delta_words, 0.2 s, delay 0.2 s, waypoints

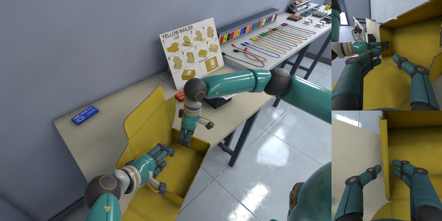R 88 592 469, -2 100 -3, -49 -4 -87, 23, tips 0 -20 146, 12 19 147, -12 20 147. L 1 508 327, 54 50 67, -33 87 -38, 24, tips 0 22 146, 12 -20 147, -12 -20 146. Base. Camera 1444, 0 68 73, 100 0 0

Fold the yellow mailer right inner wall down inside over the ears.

R right 0 tipaway 0 close 15t500508500i500491500m500492500 L right 0 tipnear 1 ccw 1 open 1t500500500i500500500m500500500 B500500500
